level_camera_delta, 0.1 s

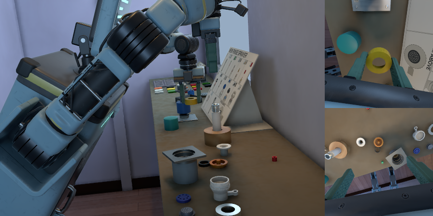R 118 128 1005, 0 100 0, -7 0 -100, 110. L 80 302 1413, 0 100 0, 98 0 -18, 47. Base. Camera 412, -2 22 97, 100 10 0

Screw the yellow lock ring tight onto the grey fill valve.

R500500501 L498467510501483500494 B500500500
